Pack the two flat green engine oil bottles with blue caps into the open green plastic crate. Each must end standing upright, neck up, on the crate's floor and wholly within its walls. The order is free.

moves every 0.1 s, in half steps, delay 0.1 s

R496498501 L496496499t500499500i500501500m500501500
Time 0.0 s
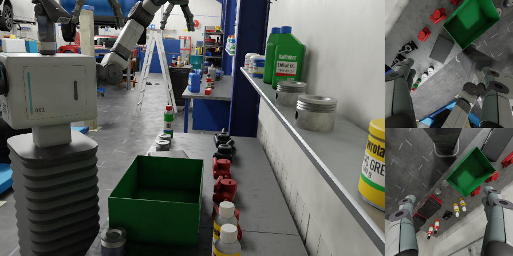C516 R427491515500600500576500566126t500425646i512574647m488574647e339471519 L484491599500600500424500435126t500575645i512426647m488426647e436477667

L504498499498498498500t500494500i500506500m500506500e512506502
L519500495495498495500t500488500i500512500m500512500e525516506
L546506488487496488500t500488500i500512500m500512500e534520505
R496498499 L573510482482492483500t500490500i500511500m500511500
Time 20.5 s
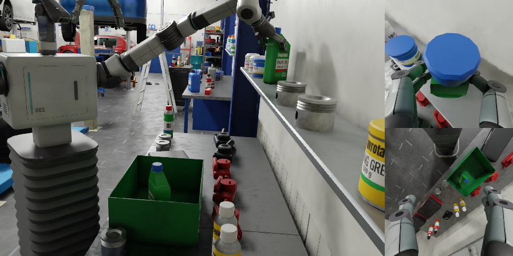C516 R427491514500600500576500566126t500425646i512574647m488574647e339471519 L588507594565560546557501418050t500534645i512467646m488467646e475499619

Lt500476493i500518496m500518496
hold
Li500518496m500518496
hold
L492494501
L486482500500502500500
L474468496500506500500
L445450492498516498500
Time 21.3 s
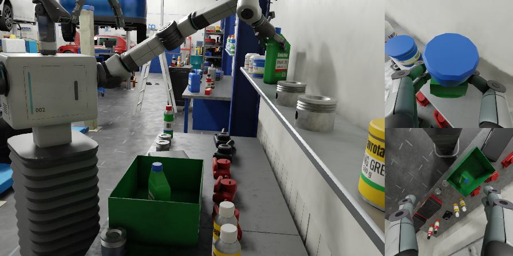C516 R428491514500600500576500566126t500425646i512574647m488574647e339471519 L587506594565560546556501417049t500533645i512467646m488467646e474498620

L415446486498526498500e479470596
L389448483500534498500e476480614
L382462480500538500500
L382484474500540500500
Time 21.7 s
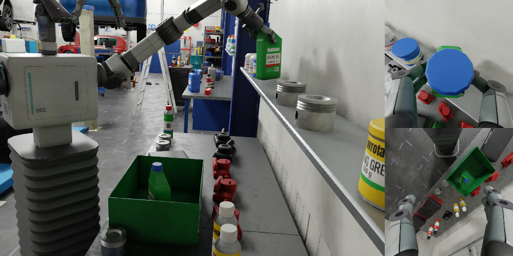C516 R427491515500600500576500566126t500425646i512574647m488574647e338471519 L571498591574560532539500408049t500533645i512467646m488467646e469493644

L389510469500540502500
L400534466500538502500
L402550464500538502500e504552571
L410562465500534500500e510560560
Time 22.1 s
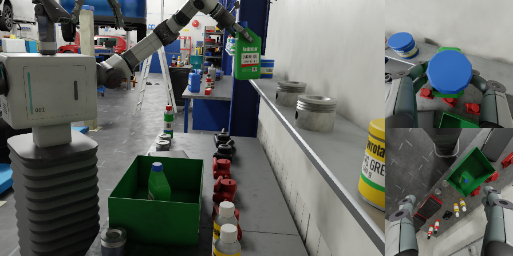C516 R427491514500600500576500566126t500425646i512574647m488574647e339471519 L550502584579560510512500401049t500533645i512467646m488467646e468500661

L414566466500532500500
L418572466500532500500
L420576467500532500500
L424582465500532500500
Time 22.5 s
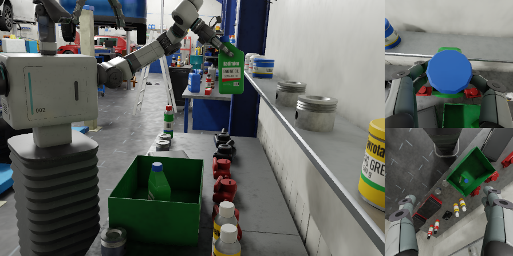C516 R427491515500600500576500566126t500425646i512574647m488574647e339471519 L533518577580560491489500401049t500533645i512467646m488467646e470513671

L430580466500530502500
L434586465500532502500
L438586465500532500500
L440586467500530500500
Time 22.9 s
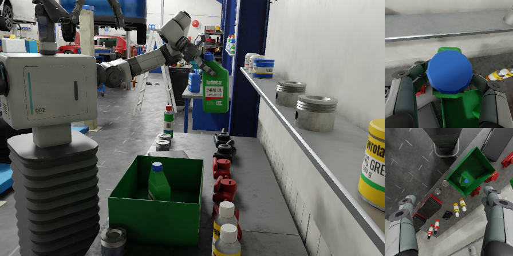C516 R427491514500600500576500566126t500425646i512574647m488574647e339471519 L520537570575560474467500406049t500533645i512467646m488467646e473527676

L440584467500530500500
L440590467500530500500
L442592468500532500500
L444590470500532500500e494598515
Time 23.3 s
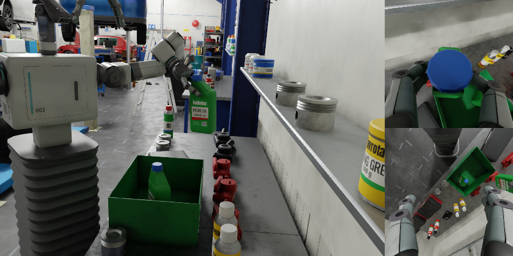C516 R427491514500600500576500566126t500425646i512574647m488574647e339471519 L509557563568560458448501415049t500533645i512467646m488467646e474544678

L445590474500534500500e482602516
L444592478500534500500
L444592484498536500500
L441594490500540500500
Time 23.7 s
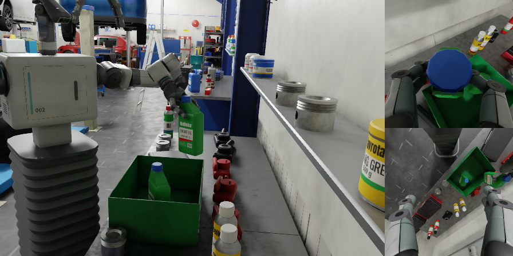C516 R427491514500600500576500566126t500425646i512574647m488574647e339471519 L498577557556560444429501430049t500533645i512467646m488467646e468565682

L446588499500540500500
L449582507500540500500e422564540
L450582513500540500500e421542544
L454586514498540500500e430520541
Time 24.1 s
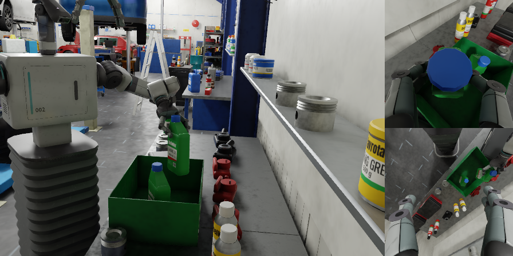C516 R427491515500600500576500566126t500425646i512574647m488574647e339471519 L487597557538560430412500452049t500533645i512467646m488467646e452581690

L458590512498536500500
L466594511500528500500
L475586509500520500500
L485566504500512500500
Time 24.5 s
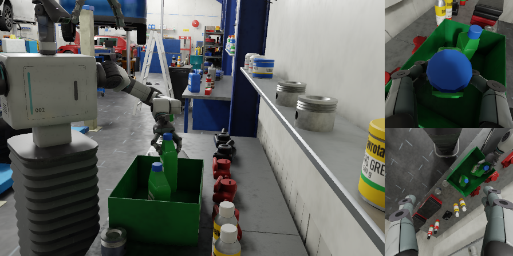C516 R427491515500600500576500566126t500425646i512574647m488574647e339471519 L480617559521560423404500474049t500533645i512467646m488467646e445581695

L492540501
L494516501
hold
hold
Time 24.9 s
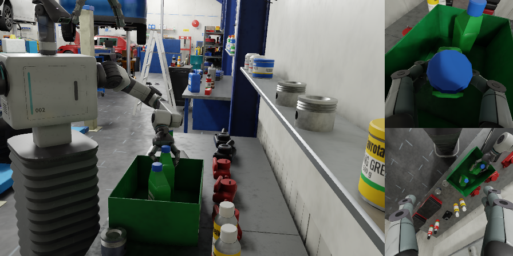C516 R427491514500600500576500566126t500425646i512574647m488574647e339471519 L479626559518560422403500477049t500533645i512467646m488467646e444581695

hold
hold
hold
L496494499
